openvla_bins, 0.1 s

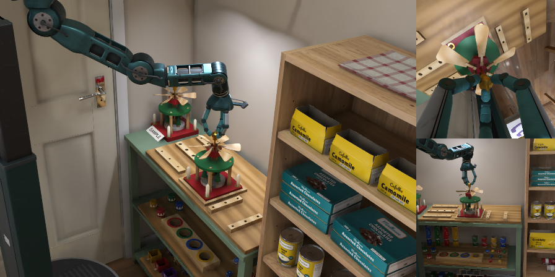R 27 -21 1925, -15 95 28, -41 20 -89, 23, tips 0 -20 152, 17 10 152, -17 10 152. Base. Camera 1193, 4 -87 -50

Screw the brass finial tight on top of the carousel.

128 128 128 127 165 149 14 128 128 128 128 128 128 128 128 128 128 128 128
